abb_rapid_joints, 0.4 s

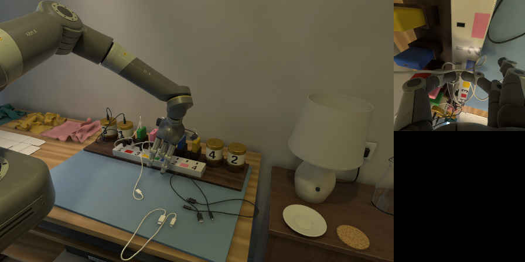R joints -26 76 -52 88 -66 -73 -46, 704 -14 91, 20 29 -94, -98 -1 -21, 9, tips 0 -19 159, 30 95 177, 0 14 161, -30 95 176. Torso joints 975. Base. Camera -74 -423 627, 84 30 -45, 35 -93 4
MoveAbsJ [-25.5,75.8,-51.9,88.0,-66.5,-73.0,-45.7], vmax, fine, tool0;
g_MoveTo 8.8;
Set_thumb [0.0,-18.6,158.8];
Set_index [30.3,94.7,176.6];
Set_middle [0.0,13.5,161.1];
Set_ring [-30.3,94.5,176.2];
Set_torso [974.8];
Set_base [0.0,0.0,0.0];

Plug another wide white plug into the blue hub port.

MoveAbsJ [-36.1,79.5,-58.8,89.6,-73.3,-62.6,-38.0], vmax, fine, tool0;
g_MoveTo 0.0;
Set_thumb [0.0,-3.1,149.2];
Set_index [30.3,94.6,176.7];
Set_middle [0.0,-11.5,144.1];
Set_ring [-30.3,94.6,176.1];
